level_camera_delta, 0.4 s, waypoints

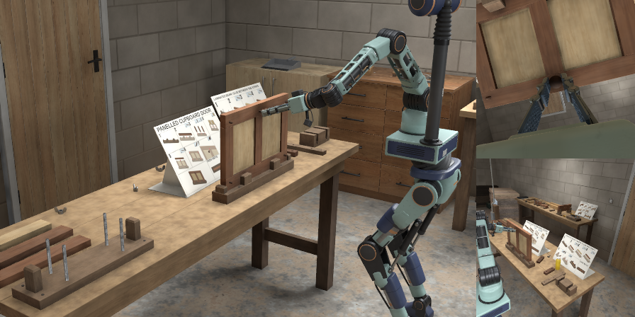R 124 592 2357, -78 35 52, -56 0 -83, 28. Base. Camera 905, 0 32 95, 100 0 0

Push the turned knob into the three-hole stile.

R483499513500500500472 B500500500
